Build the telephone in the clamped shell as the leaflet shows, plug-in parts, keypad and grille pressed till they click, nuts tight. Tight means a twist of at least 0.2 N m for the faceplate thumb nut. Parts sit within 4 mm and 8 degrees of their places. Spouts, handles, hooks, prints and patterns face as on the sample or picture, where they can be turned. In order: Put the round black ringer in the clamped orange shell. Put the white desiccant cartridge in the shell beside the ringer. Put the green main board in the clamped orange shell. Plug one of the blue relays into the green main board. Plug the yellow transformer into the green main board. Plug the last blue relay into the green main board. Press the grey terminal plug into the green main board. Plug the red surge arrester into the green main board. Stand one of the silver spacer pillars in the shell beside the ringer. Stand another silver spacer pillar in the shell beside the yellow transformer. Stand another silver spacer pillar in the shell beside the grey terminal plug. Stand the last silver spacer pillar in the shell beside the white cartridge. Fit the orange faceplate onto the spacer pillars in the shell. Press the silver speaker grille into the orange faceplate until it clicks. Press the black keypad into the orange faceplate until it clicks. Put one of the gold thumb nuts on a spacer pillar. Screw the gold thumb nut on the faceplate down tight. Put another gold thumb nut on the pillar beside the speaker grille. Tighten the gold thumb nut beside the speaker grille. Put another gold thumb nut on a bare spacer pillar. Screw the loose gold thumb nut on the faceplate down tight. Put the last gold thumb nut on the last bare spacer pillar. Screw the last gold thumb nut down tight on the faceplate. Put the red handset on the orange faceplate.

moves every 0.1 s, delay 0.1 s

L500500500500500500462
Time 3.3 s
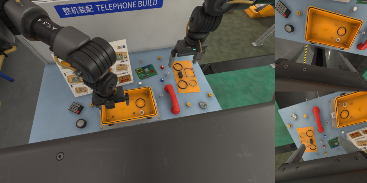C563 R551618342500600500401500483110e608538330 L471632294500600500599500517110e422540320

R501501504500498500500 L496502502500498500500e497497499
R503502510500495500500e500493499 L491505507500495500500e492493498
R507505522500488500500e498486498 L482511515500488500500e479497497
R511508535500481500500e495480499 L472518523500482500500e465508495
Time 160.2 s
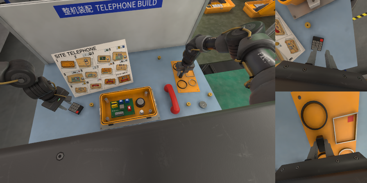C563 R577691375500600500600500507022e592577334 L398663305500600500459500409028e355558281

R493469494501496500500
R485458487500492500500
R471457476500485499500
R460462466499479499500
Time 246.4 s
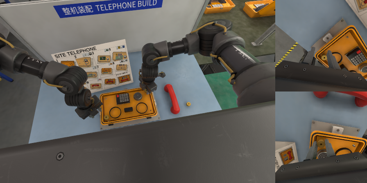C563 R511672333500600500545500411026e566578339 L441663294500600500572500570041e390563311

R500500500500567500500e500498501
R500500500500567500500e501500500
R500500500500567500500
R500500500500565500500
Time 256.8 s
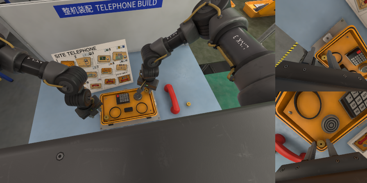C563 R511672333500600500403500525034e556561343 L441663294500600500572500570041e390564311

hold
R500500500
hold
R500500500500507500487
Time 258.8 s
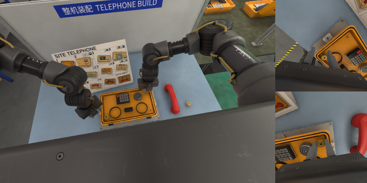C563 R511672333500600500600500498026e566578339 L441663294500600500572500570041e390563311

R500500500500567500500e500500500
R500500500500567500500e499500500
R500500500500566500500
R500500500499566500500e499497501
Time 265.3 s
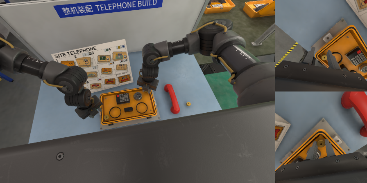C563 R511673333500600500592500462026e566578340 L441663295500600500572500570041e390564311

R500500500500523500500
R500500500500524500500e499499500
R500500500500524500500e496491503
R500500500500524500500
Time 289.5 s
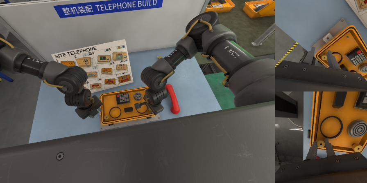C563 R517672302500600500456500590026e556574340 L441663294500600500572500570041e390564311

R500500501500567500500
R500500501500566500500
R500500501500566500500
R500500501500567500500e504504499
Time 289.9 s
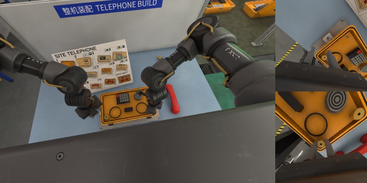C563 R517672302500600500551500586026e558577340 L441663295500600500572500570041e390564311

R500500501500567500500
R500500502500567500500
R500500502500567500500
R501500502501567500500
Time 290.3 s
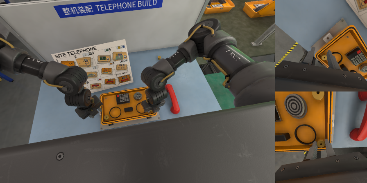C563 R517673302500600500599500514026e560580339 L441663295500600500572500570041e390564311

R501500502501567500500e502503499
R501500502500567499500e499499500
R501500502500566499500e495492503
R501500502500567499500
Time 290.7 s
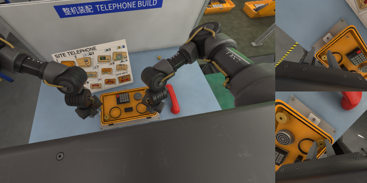C563 R517673302500600500574500432026e560580339 L441663295500600500572500570041e390564311

R502500501500567499500e499499500
R502500501500567499500
R502500501500567500500
R502500501500565500500e503503499
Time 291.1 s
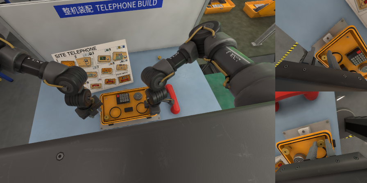C563 R517673302500600500494500400026e561581339 L441663294500600500572500570041e390564311

R502500501500556500500
R502500500500543499500e498498501
R502500500500525499500
hold
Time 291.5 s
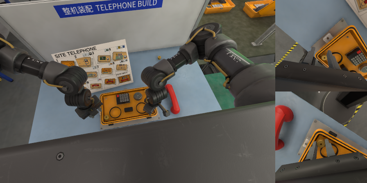C563 R517673302500600500432500426026e561581339 L441663294500600500572500570041e390564311

hold
hold
R501500500500487500510
R501500500500473500508e497494502
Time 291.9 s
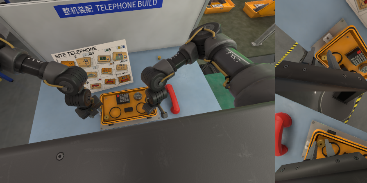C563 R517673302500600500429500429026e561581339 L441663294500600500572500570041e390564311

R501500500500455499500
R501499500500443499500
R500499500500435500500
R500500500500433500500
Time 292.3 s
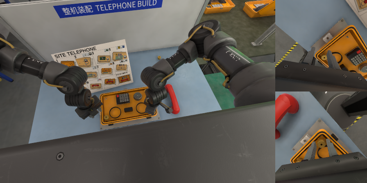C563 R517673302500600500483500401034e559579339 L441663294500600500572500570041e390564311

R500500500500433500500e495493502
R500500500500434500500
R500499500500434500500
R500500499500434500500e495493502
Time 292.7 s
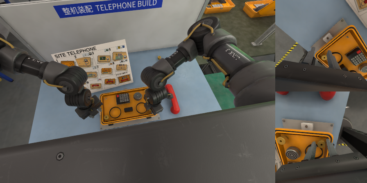C563 R517673303500600500558500418034e557577340 L441663294500600500572500570041e390564311

R500500500500433500500
R500500500500434500500
R500500500500434500500
R500500500500433500500e494493501
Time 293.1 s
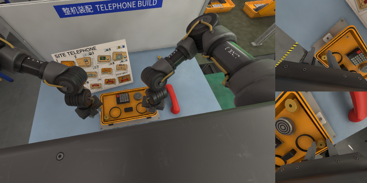C563 R517672303500600500600500503034e556574340 L441663294500600500572500570041e390564311

R500500500500433500500
R500499500500433500500
R501500499500434500500
R500500499500434500500e503503500
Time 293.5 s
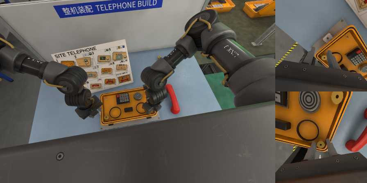C563 R517673303500600500560500580034e554572341 L441663294500600500572500570041e390564311

R500500500500433500500
R500500500500433500500
R500500500500434500500
R500499500500434500500
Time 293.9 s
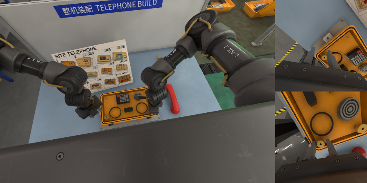C563 R517673302500600500476500597034e554572341 L441663294500600500572500570041e390564311

R500499500500433500500e503503499
R500500500500433500500
R500500500500433500500
R501500500500436500500
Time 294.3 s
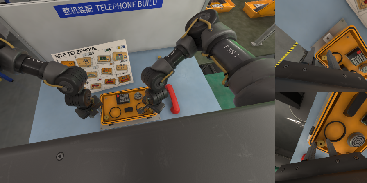C563 R517672302500600500415500553034e555573341 L441663294500600500572500570041e390564311

R500500500500446500500
R499500500500459500500
R500500500500476499500
hold
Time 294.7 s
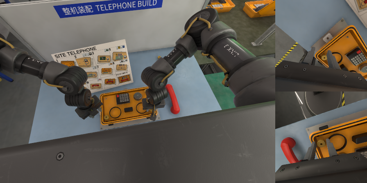C563 R517673303500600500402500482034e554571341 L441663294500600500572500570041e390564311

hold
hold
R500499500500513500487
R500499500500527500500
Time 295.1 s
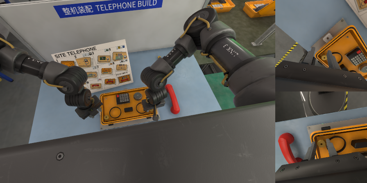C563 R517673302500600500403500475034e553571341 L441663294500600500572500570041e390564311

R500500500500545500500
R500500500500557500500e504505499
R501500500500565500500
R501501500500567500500
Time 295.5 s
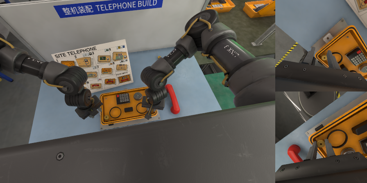C563 R517672302500600500403500525026e555573341 L441663295500600500572500570041e390564311

R500500500501567500495
R500500500501566500500e503505499
R500500500500566500500
R500501500500567500500
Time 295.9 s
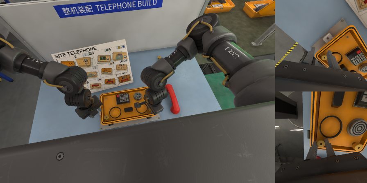C563 R517672302500600500469500595026e557576340 L441663295500600500572500570041e390564311

R500501501500567500500
R500501501500566500500e503505498
R500501501500566500500
R500501501501567500500
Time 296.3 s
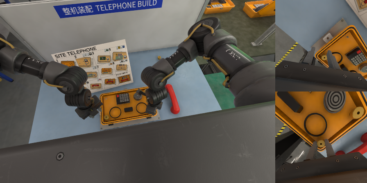C563 R517673302500600500553500585026e558578340 L441663295500600500572500570041e390564311

R500501501501567500500
R500501502500567500500e503505498
R500501502500567500500
R501501502500568500500
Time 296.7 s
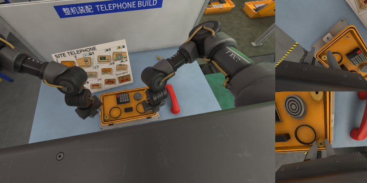C563 R517673302500600500597500523026e560580339 L441663295500600500572500570041e390564311

R501501502500567500500e497497500
R501501502500567499500e494493502
R501501502500567499500
R501501502500567499500
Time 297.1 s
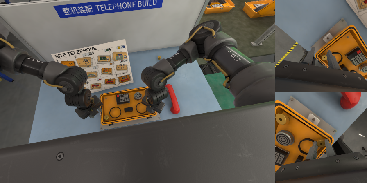C563 R517673302500600500579500439026e559579339 L441663295500600500572500570041e390564311

R502501501501567499500e502504500
R502501501500567499500
R502501501500567499500e496494502
R502501501500565500500
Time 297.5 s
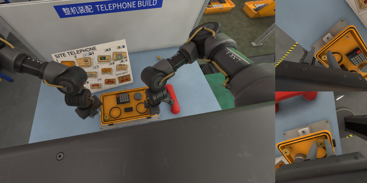C563 R516673302500600500503500400026e560581339 L441663295500600500572500570041e390564311

R502501501500554500500e497495501
R502500500500542499500
R502500500500524499500
hold
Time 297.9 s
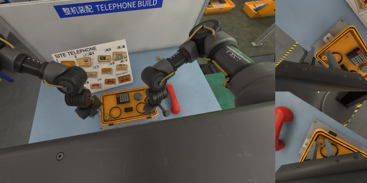C563 R517672303500600500435500424026e559579339 L441663295500600500572500570041e390564311

hold
hold
R501500500500487500510
R501500500500473500508
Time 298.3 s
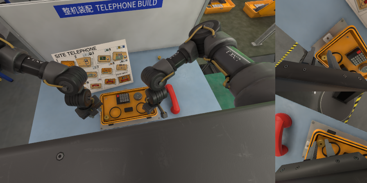C563 R517672302500600500429500430026e560579339 L441663295500600500572500570041e390564311

R501500500500455500500
R501500500500442500500
R501500500500435500500e495492502
R500500500500434500500
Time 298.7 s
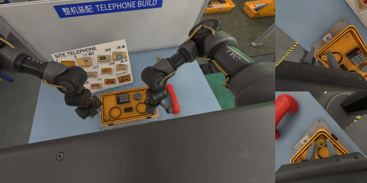C563 R517673302500600500482500402034e559578339 L441663294500600500572500570041e390564311

R499500500500433500500
R500500500500433500500
R500500500500433500500
R501500500500434500500e494492502
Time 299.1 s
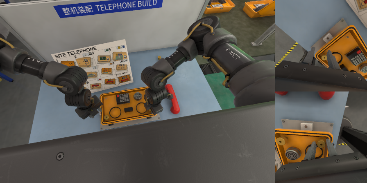C563 R517673303500600500565500424034e557576340 L441663294500600500572500570041e390564311

R500500500500433500500
R500499500500433500500
R500499500500434500500
R500500500500434500500e495493502
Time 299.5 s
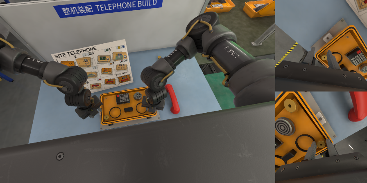C563 R517673303500600500600500502034e555573341 L441663294500600500572500570041e390564311

R500500500500433501500
R500500500500433500500
R500500499500433500500e502504499
R500500500500433500500
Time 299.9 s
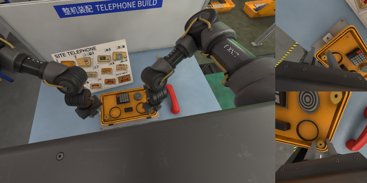C563 R517673303500600500561500579034e553572341 L441663294500600500572500570041e390564311

R500500500500434500500
R501500500500433500500
R500500499500433500500
R500499500499433500500e505504499
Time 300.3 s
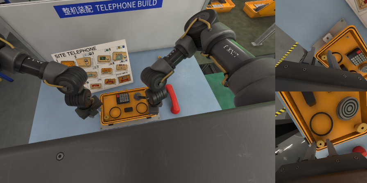C563 R517673302500600500478500597034e553572341 L441663294500600500572500570041e390564311

R500499500500434500500
R500500500500433500500
R500500500500433500500
R500500500500435500500e494494500
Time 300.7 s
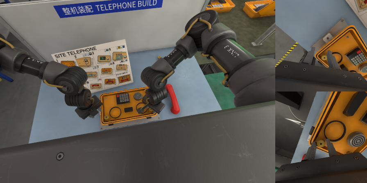C563 R517673302500600501410500544034e554572341 L441663294500600500572500570041e390564311

R500500500500446500500
R500500500500459500500
R500500500500477500500
hold
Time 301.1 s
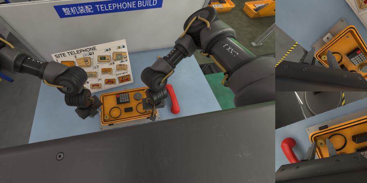C563 R517673303500600501401500484034e553571341 L441663295500600500572500570041e390564311

hold
hold
R500500499500511500482
R500500499500525500500
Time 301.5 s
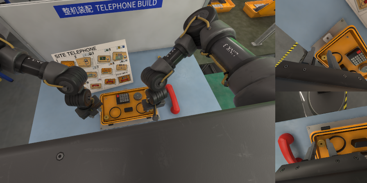C563 R517673303500600501403500476034e553571341 L441663294500600500572500570041e390564311

R500500500499543500500
R501500500499556500500e504502500
R501500500500564500500
R501500500500566500500
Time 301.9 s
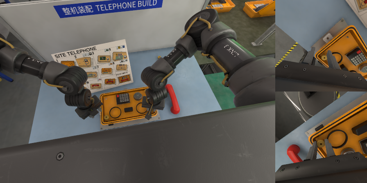C563 R517673302500600500406500534026e554572341 L441663294500600500572500570041e390564311

R500500500500567500500
R500500500500567500500
R500500500500567500500
R500500500500566500500e503504499
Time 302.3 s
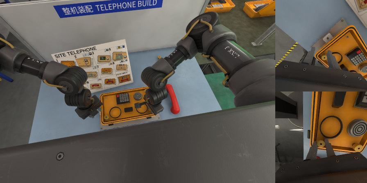C563 R517673302500600500468500595026e556575340 L441663295500600500572500570041e390564311

R500500501500566500500
R500500501500566500500
R500500501500567500500
R500500501500567500500
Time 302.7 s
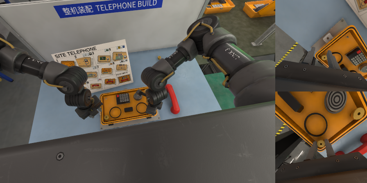C563 R517673302500600500552500585026e558578340 L441663295500600500572500570041e390564311

R500500501500567500500e503504499
R500500502500567500500
R500500502500567500500
R501500502500566500500
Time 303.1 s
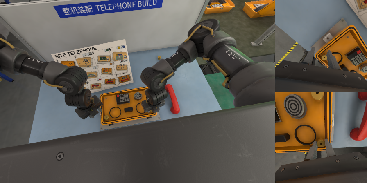C563 R517673302500600500599500512026e559580339 L441663295500600500572500570041e390564311

R501500502500566500500e504503499
R501500502500564500500
R501500502500554500500e497493502
R501500502500541500500
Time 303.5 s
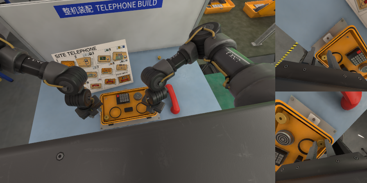C563 R517673302500600500575500433026e560581339 L441663295500600500572500570041e390564311

R501500502500531500500
R502500501500526499500e499498501
R502500501500524499500
R502500501500523499500
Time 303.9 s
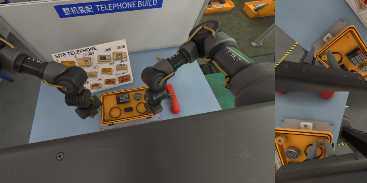C563 R517673302500600500541500409026e559579339 L441663295500600500572500570041e390564311

R502500501500524499500
R502500501500524499500
R502500501500524499500
R502500501500524499500
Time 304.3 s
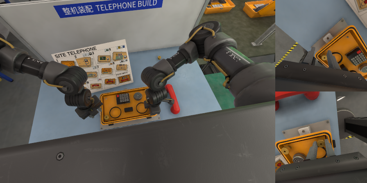C563 R517673302500600500514500401026e560580339 L441663295500600500572500570041e390564311

R502500501500524499500
R502500501500524500500
R502500501500524500500
R502500501500523500500e499498500
